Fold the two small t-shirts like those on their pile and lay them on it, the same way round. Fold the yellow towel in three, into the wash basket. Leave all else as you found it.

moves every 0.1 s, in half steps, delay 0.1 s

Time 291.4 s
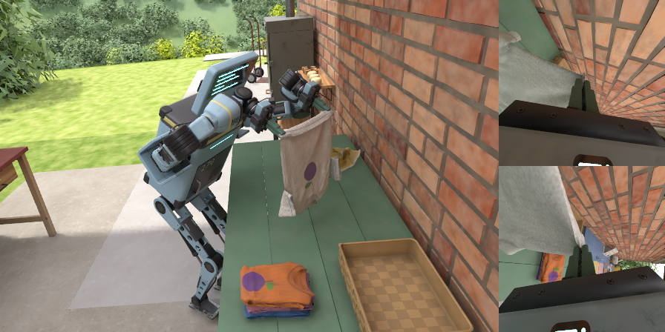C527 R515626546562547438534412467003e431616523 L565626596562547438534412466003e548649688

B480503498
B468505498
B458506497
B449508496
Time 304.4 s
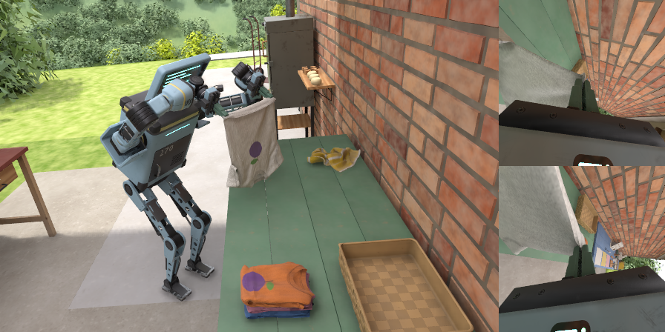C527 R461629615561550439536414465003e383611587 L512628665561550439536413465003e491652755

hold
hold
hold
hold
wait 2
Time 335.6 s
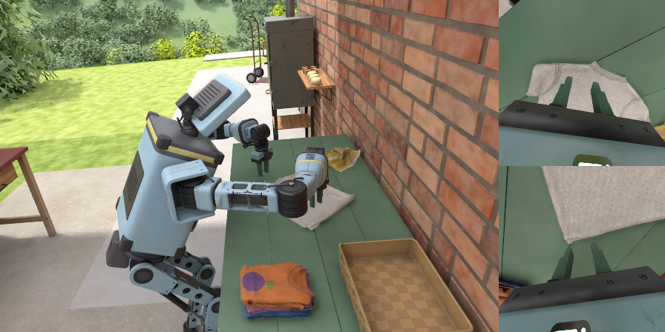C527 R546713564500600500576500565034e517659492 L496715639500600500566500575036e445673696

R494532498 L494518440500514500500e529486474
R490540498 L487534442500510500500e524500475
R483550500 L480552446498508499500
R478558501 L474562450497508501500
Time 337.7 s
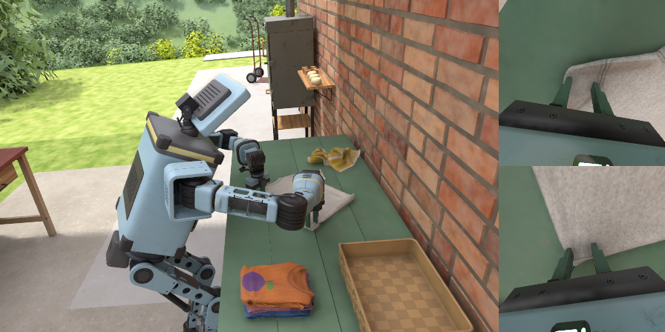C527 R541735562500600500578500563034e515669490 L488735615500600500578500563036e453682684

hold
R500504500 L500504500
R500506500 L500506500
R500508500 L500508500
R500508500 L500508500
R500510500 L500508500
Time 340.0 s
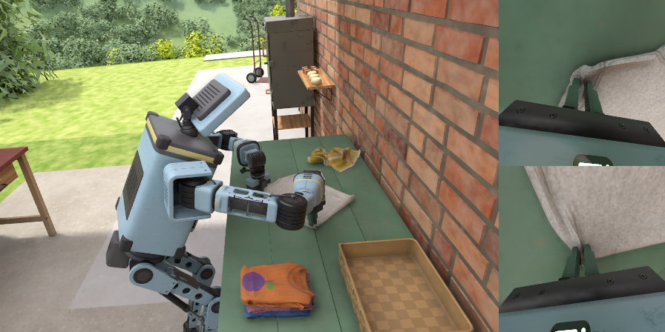C527 R542736563500600500578500563010e515670491 L489737616500600499578500563012e453683685

L505508504
R502508501499500502497 L505506504502500501497
hold
R503510503 L503508503
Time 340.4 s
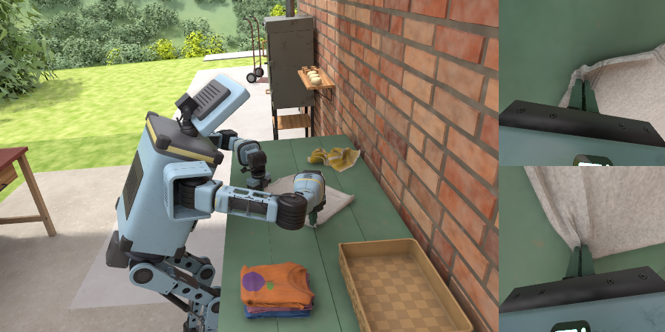C527 R543736563500600500578500563002e516670492 L489737616500600500578500563003e453683684

L503508503
R504508501 L504506506
hold
R502510501 L503508503
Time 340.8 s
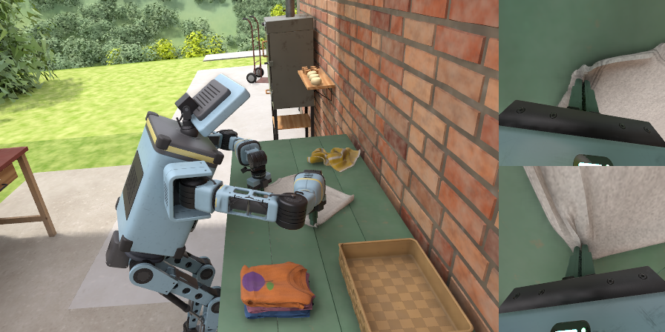C527 R543736564500600500578500563002e516670492 L490737616500600500578500563003e453683684

hold
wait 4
R502500501497498503500 L503496503499500502500
R503492503496498505500 L506482507496498505500
R507484505495500507500 L511472510493498508500
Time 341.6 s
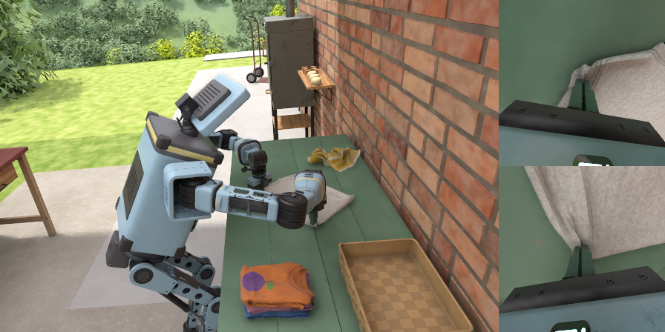C527 R543736564499600499577502563002e516669493 L490736617499600499578501563003e453683685

R510478508493500508500 L515464512492500510500
R512478509490500509500 L518464515492500510500
R511480510491500512500 L521466518492500510500
R513484511492500510500 L525472520492500510500
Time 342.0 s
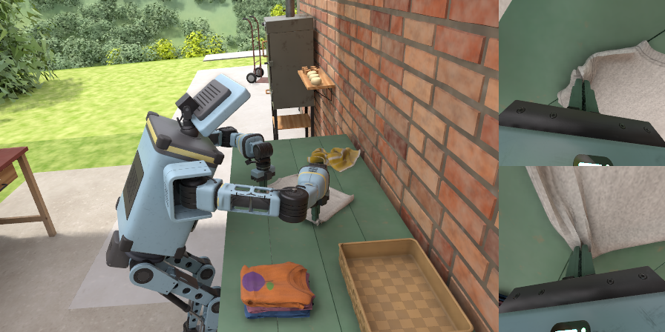C527 R545732565493600493577510563002e518668498 L494729620492599493577510563003e453680686

R515484512492500510500 L527476520492500510500
R517486513492500510500 L528480523492500510500
R518490515492500510500 L531484526492500510500
R518496515490500509500 L533490527492500510500
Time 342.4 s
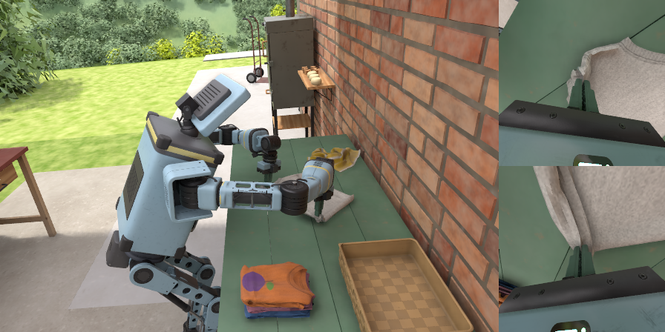C527 R548729568486598489576518562002e519666507 L499724624486598488576519562003e454677686

R518498515490500509500 L531498526492500510500
R518502515492500510500 L531504526492500510500
R518504515492500510500 L531510524492500510500
R517510513490500511500 L530516524492500510500
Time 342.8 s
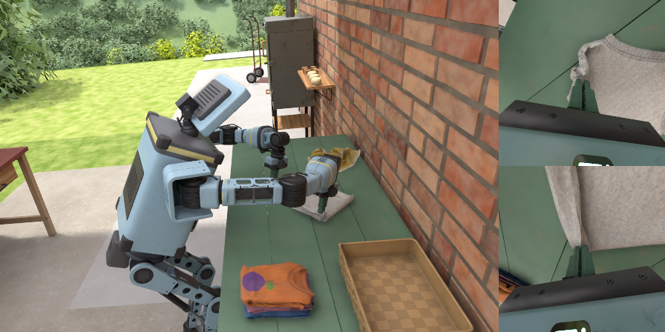C527 R553728572477596482574529561002e519666519 L506723630477596481574529561002e455677685

R515512512490500511500 L528524523492498510500
R513516511490498511500 L525530520491500512500
R512518509490498509500 L520532516492500510500
R509516505493500508500 L513528511493500508500
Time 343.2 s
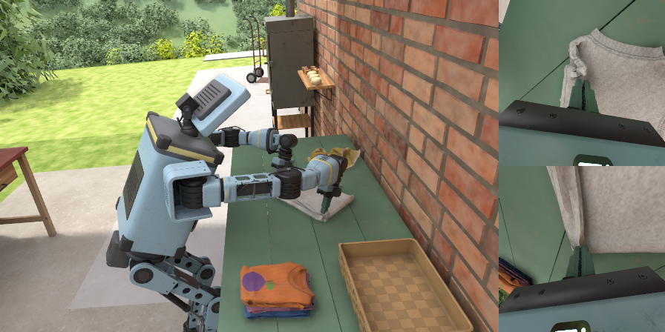C527 R556731574469592475571540559002e517668534 L512729635469592475571540558002e458678680

R505512504496500505500 L508522507493500506500
R502506501497500503500 L503512503
hold
L500500500
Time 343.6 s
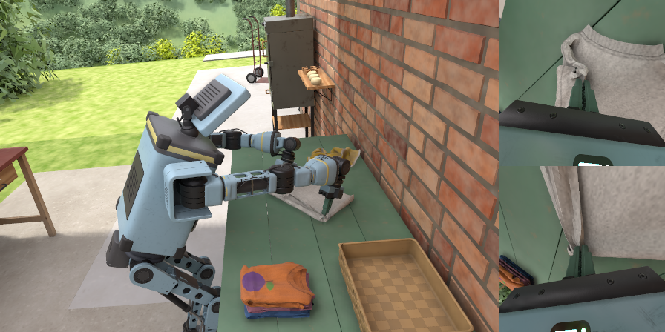C527 R557733575466590472569544557002e512671548 L514732636466590472569544557002e459680677

hold
hold
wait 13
R503502503503500497510 L504502501500500500508
R506504507507502492518 L509504503502500501518
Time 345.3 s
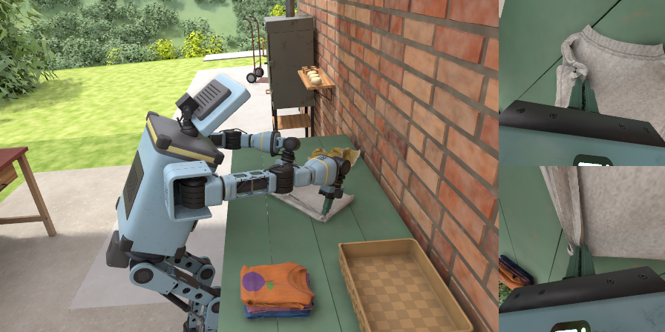C527 R557733575466590472569544557002e512671549 L514732636466590472569544557002e459680677

R512504509508502490500 L514502507
R515502510510500489506 L517502511500500500507
R518502515511500487500 L518502515
R519502513509500486504 L518500515500500500503
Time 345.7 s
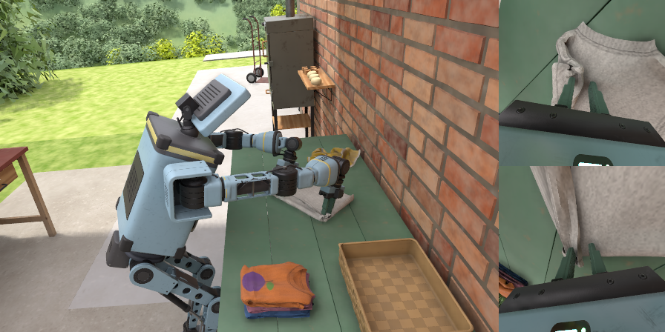C527 R558734576471593476572538559026e515670542 L516733637466590473569544557026e461680675

R518502515509500488500 L517498513
R518500515510500489500 L515500512501500498500
R520500516510500489500 L515500510
R522500517509500488500 L517498511501500498500
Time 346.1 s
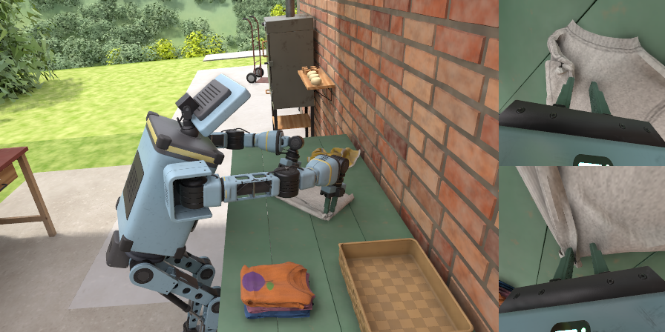C527 R563734580481597484575525561030e516669538 L520733641466590473569544557029e463678672

R520500516509500488500 L515496510503500497500
R517500517509500488500 L514496509
R516500514509500488500 L515494506
R513500516510500491500 L513494505501500498500
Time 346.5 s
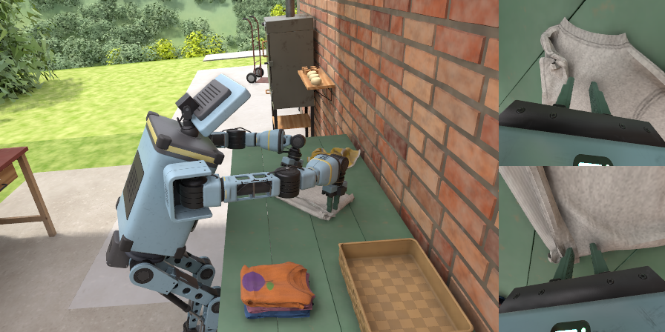C527 R567734583489599491577514562030e516669537 L523733643468591474570542558029e465677669

R510500512507500492500 L510492502504500495500
R507498511505500493500 L506492500505500493500
R505492510504500495500 L506488500505500493500e498486512
R503486510503500497500 L507486498507500494500
